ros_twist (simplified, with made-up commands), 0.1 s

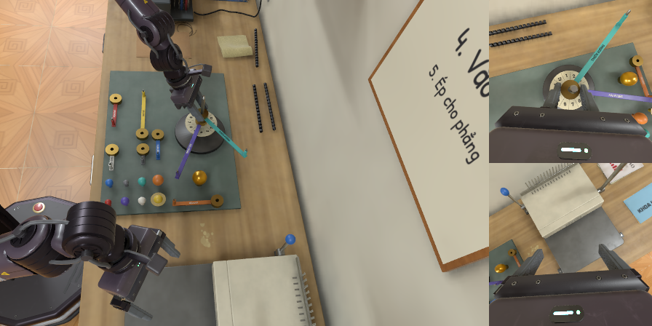R 597 -125 281, 47 -5 -88, -10 -99 1, 110. L 533 406 123, 50 0 -87, 0 -100 0, 37. Base. Camera 672 -252 984, 3 52 -85, 96 22 16

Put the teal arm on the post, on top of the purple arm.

right_twist: {linear: {x: 0.000, y: 0.000, z: 0.000}, angular: {x: 0.00, y: 0.00, z: 0.00}}
right_gripper: {position: 0.110}
left_twist: {linear: {x: -0.002, y: 0.000, z: -0.043}, angular: {x: 0.00, y: 0.00, z: 0.00}}
left_gripper: {position: 0.024}
cmd_vel: {linear: {x: 0.000, y: 0.000}, angular: {z: 0.00}}
